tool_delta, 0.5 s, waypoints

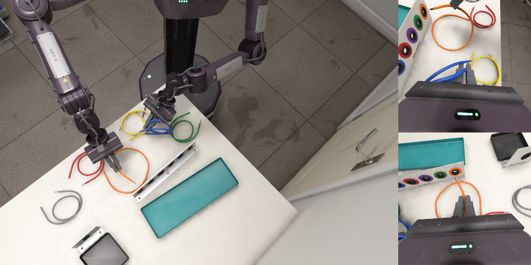R -189 1051 235, 36 77 -52, -82 0 -57, 4. L -92 1075 397, -47 71 -53, -74 0 67, 5. Camera 1136, 9 94 33, 100 -9 0

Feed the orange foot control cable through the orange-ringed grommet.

R486491517499500501496 L500500500500500500495
